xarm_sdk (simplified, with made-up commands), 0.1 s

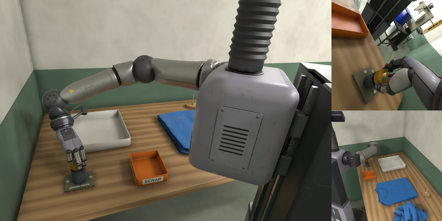R 474 -4 82, 0 0 -100, -86 51 0, 34, tips 13 15 105, 21 62 106, 6 63 106, -8 36 47. Base. Camera 68 414 526, 27 -86 -43, -94 -33 7
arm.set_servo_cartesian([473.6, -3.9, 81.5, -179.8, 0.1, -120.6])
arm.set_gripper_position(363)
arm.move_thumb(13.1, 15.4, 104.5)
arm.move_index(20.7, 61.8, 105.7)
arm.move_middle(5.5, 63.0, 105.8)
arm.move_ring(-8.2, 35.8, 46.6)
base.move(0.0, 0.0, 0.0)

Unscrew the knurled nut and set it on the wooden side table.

arm.set_servo_cartesian([473.9, -3.5, 81.8, -179.8, 0.1, -86.6])
arm.set_gripper_position(205)
arm.move_thumb(12.1, 26.4, 102.5)
arm.move_index(18.7, 53.9, 104.7)
arm.move_middle(5.5, 55.0, 103.8)
arm.move_ring(-8.2, 35.4, 46.9)
base.move(0.1, 0.0, 0.0)
